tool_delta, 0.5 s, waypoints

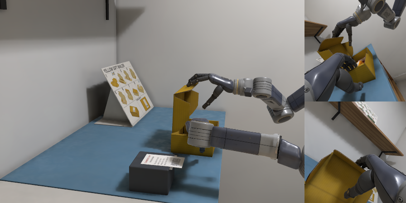R 176 233 1218, -76 61 21, -59 -79 16, 87, tips 15 -6 125, 20 95 126, 4 96 126, -13 98 122, -28 100 105. L 177 370 1071, 9 79 60, -6 61 -79, 50, tips 15 -14 124, 21 -79 125, 4 -79 125, -13 -80 122, -27 -82 109. Base. Camera 1253, 0 21 98, 100 -1 0

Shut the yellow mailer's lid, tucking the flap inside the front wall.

R501529512519500500504t500500500i500503499m500504499r500501499l501498501 L500506507497501499485t500500499i499503500m500510499r500500500l500500500 B500500500
